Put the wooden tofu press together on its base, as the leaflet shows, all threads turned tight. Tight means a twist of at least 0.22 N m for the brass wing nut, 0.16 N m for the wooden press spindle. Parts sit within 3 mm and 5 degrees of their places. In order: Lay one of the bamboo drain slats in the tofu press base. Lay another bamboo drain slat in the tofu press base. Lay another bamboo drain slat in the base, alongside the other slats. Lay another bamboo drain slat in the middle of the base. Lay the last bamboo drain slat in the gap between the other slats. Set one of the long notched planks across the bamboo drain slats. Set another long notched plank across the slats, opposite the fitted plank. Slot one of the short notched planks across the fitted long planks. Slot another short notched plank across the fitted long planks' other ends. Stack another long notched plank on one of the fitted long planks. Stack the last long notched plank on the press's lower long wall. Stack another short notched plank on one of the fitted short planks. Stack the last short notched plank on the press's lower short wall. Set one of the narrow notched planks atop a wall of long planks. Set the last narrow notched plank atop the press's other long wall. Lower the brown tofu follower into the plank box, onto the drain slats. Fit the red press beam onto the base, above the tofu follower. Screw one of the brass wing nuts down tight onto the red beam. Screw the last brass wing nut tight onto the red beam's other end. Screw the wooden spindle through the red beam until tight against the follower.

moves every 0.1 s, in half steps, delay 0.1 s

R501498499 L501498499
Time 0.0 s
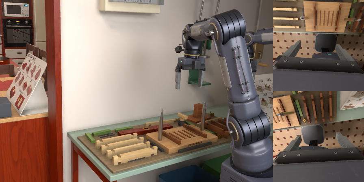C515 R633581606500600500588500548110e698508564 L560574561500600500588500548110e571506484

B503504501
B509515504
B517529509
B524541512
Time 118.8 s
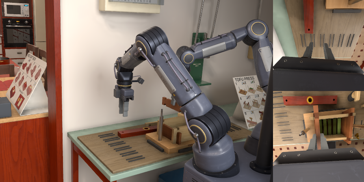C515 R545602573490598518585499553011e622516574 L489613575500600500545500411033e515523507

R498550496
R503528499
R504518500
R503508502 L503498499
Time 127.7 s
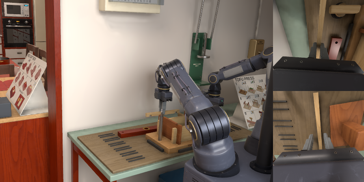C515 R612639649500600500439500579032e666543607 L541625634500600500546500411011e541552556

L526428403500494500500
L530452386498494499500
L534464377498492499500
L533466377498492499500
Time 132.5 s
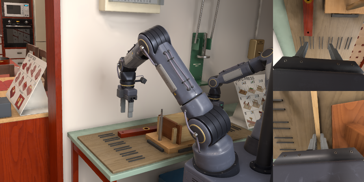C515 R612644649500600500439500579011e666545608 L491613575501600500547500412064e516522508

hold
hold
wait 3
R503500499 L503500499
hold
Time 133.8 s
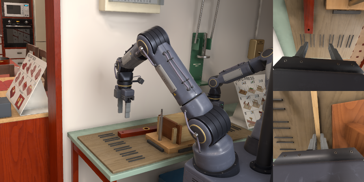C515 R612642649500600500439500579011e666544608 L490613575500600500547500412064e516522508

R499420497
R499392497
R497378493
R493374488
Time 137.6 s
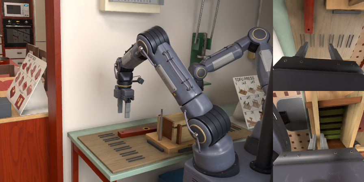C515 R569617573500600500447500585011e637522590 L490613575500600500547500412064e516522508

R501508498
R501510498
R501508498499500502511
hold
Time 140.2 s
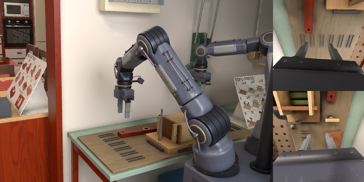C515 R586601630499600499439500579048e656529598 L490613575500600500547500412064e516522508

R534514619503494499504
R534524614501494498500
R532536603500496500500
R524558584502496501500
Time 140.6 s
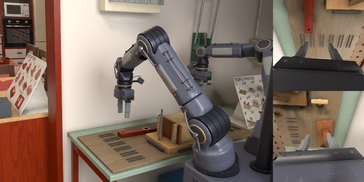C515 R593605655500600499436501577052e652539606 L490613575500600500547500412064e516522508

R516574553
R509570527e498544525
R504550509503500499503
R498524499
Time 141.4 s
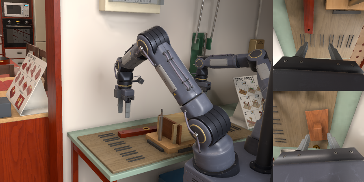C515 R596621665500600500435500576055e652548612 L490613575500600500547500412064e516522508

hold
R501500498
R502504497
R502508497
R502510497
R501510498
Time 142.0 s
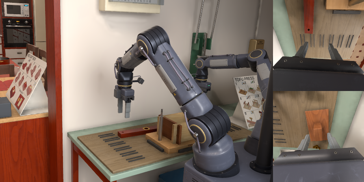C515 R596623665500600500435500576055e652549612 L490613575500600500547500412064e516522508

R501508498
R499508497
R499508497
R501508498
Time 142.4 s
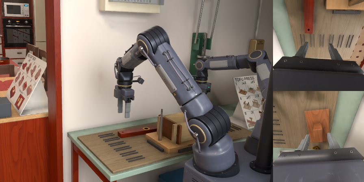C515 R596624665500600500435500576055e652549612 L490613575500600500547500412064e516522508

R501508498
R501510498
R501510498
R501510498
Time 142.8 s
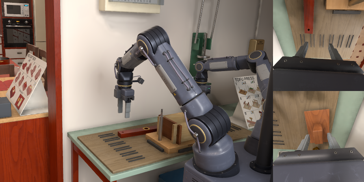C515 R596627665500600500435500576055e652550613 L490613575500600500547500412064e516522508

R499508497
R499508497
R501508498
R501508498
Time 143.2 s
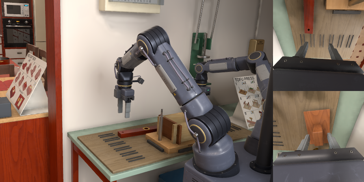C515 R596629665500600500435500576055e652551613 L490613575500600500547500412064e516522508

R501508498
R501506498
hold
R501500498
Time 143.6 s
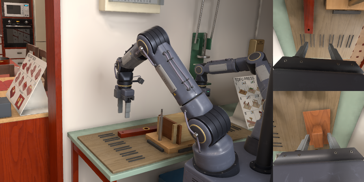C515 R596631665500600500435500576055e652552613 L490613575500600500547500412064e516522508

R501500498500500500460
R501498498500500500460
R501498498500500500460
R501498498500500500460
R499498497500500500462
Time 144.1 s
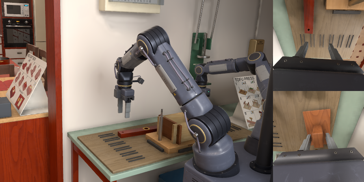C515 R596631665500600500435500576030e651552613 L490613575500600500547500412064e516522508

hold
hold
R501498498
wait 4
R501480498
R501456498
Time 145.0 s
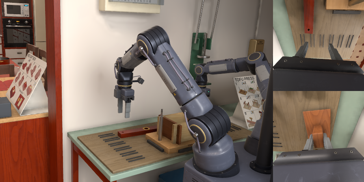C515 R596630665500600500435500576028e651551613 L490613575500600500547500412064e516522508

R499422497
R500396493
R495384482
R488382471e496458476
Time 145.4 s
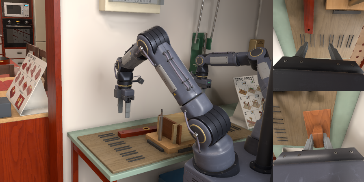C515 R596611664500600500435500576028e651543609 L490613575500600500547500412064e516522508

R479394451500502500500e497460475
R474406433500504500500
R465420414500506500500
R461438402500506500500
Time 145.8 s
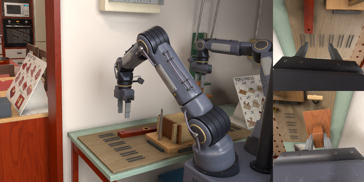C515 R590591651500600500437500577028e652533602 L490613575500600500547500412064e516522508

R454456390498506499500
R453470384498506499500
R451476383500506500500
R452476382499506502500
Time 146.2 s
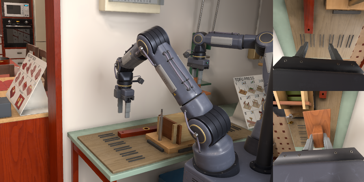C515 R580584628500600501440500580028e651525594 L490613575500600500547500412064e516522508

R452476382499506502500
R450478381500506500500e477482481
R451482383500506500500
R453490387
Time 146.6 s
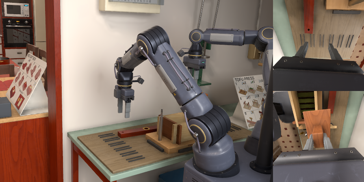C515 R570580604500600501444500583028e647520589 L490613575500600500547500412064e516522508

R458512395497504501500
R463538410498504499500
R476564437500504500500
R486574463
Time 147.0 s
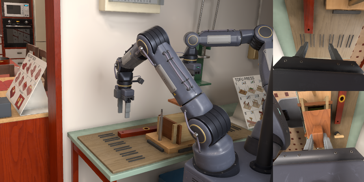C515 R562587586501600500446500584028e639519587 L490614575500600500547500412064e516522508

R496564483
R500544496
R503526499
R503516499
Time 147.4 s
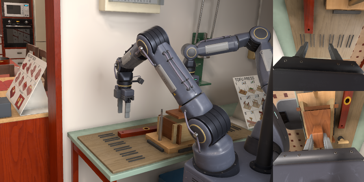C515 R561598584500600500446500584028e637521589 L490614575500600500547500412064e516522508

hold
R503500499
hold
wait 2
R500502500498502499500
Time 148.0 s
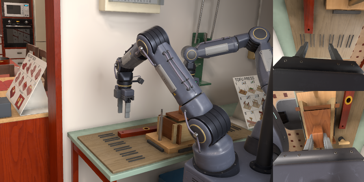C515 R561599584500600500446500584028e637521589 L490613575500600500547500412064e516522508

R500506500
R500510500
R503510499
R503510499
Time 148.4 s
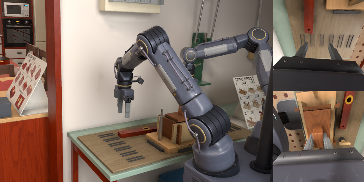C515 R561601584501600499447501585028e636522590 L490613575500600500547500412064e516522508

R503508499
R501508498
R501510498
R504510498
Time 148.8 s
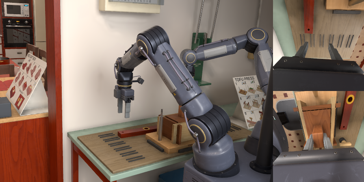C515 R561603584501600499447501585028e636523591 L490613575500600500547500412064e516522508

R504510498
R503510499
R501510498
R501508498
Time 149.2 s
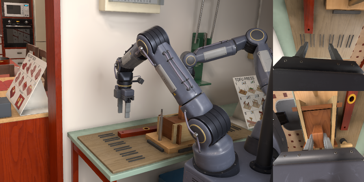C515 R561606584501600499447501585028e635523591 L490613575500600500547500412064e516522508

R501508498
R501510498e496510510
R503510499
R503510499
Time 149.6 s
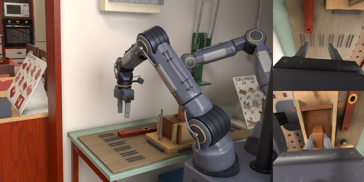C515 R561609584501600499447501585028e635525592 L490614575500600500547500412064e516522508

R503508499
R501510498
R501510498
R501510498
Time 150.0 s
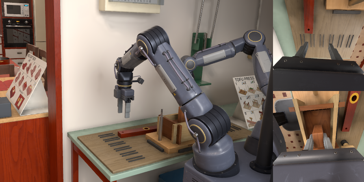C515 R561611584501600499447501585028e634525593 L490613575500600500547500412064e516522508

R503508499
R503508499
R503510499
R501510498
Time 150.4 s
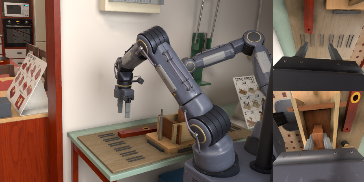C515 R561614584501600499447501585028e633526593 L490613575500600500547500412064e516522508

R501510498
R501508498
R503508499
R503510499
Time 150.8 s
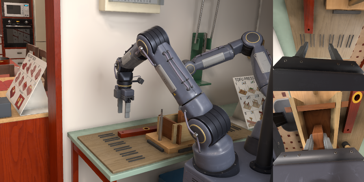C515 R561616584501600499447501585028e632527594 L490613575500600500547500412064e516522508

R503510499
R501510498
R501510498
R501510498
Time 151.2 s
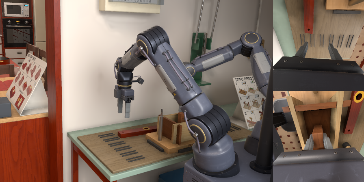C515 R561618584501600499447501585028e632528595 L490613575500600500547500412064e516522508

R501508498500500500510
R501504498
hold
R503500499
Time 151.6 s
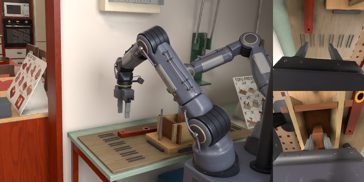C515 R561620584501600499447501585030e631528595 L490613575500600500547500412064e516522508

hold
hold
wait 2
R501480498 L514508511
R503458499 L531518527
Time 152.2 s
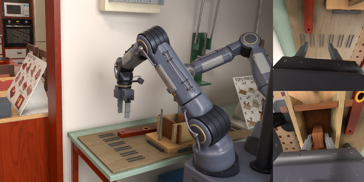C515 R561620584501600499447501585038e631528595 L490614575500600500547500412064e516522509

R510428504500504500500 L555532552
R522412510500508500500 L570540568
R545410522500520500500 L582548580
R568420534500530500500 L587550584502502501500
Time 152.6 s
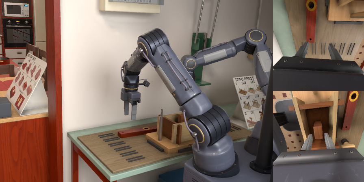C515 R564604586501600499451501587038e640521589 L501621587500600500547500412064e518527521

R589452543500540500500e588470466 L581550578
R601476550500546500500 L573552572
R608494554500548500500 L546548546500500500500
R609500555500550500500 L524542522
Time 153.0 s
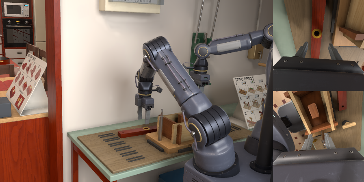C515 R582596596500600499478501598038e659515580 L517632603500600500546500411064e523536535

R609502553501550498500 L507524504
R608506554501550498500
R603516551500548500500
R594532546500544500500
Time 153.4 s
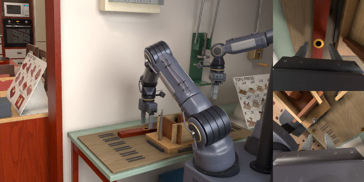C515 R605597607500600500514500599038e669511569 L519637604500600500546500411064e523537537

R572554536501534498500
R549570524501522498500
R526566512
R511546502500504500500
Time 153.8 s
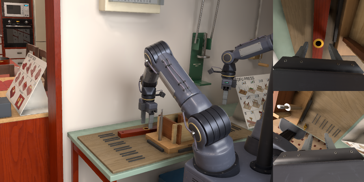C515 R618610615500600499535501594038e671512571 L519637604500600500546500411064e523537537

R502524497
hold
hold
hold
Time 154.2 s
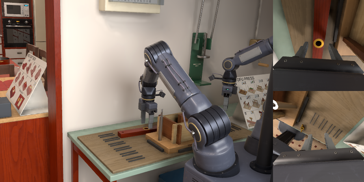C515 R619613614500600499536501593038e670513573 L519636604500600500546500411064e523537537

hold
L499518497
L500534496
L500538496
L501530498
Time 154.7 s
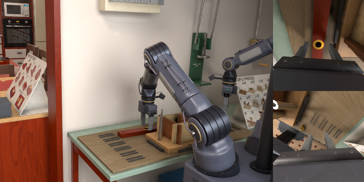C515 R619613614500600499536501593038e670513573 L519642604500600500546500411064e522540538

L501518498
hold
hold
L501498498500500500460
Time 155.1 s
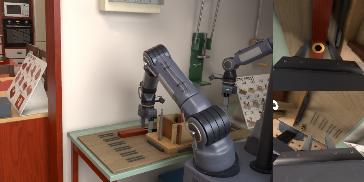C515 R619613614500600499536501593038e670513573 L519644604500600500547500411064e522541539

hold
hold
hold
hold
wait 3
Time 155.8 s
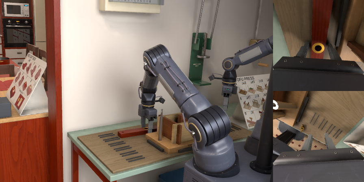C515 R619613614500600499536501593038e670513573 L519644604500600500547500411045e522541539

hold
hold
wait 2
L499480497
L501454498
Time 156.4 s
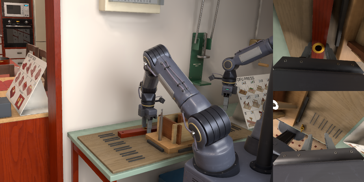C515 R619613614500600499536501593038e670513573 L519643604500600500547500411040e522540539

R501498498 L504420498
L505394496
L513380491
L525378487
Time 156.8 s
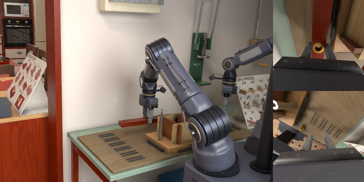C515 R619613615500600499536501593038e670513573 L521621603500600500547500411040e524531532

L544388479500498500500
L562396470500496500500
L582414460500496500500
L597436452500494500500
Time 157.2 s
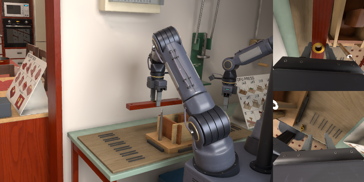C515 R619613615500600499536501593038e670513573 L532603598500600500548501413040e531520523

L610452447500494500500
L610462447498494499500
L600470450498496499500
L585480459500496500500
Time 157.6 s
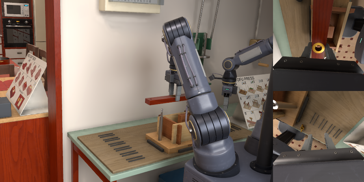C515 R619613615500600499536501593038e670513573 L554595588500600500552500415040e538513514

L555498473
L525514487
L506520494
L499516497
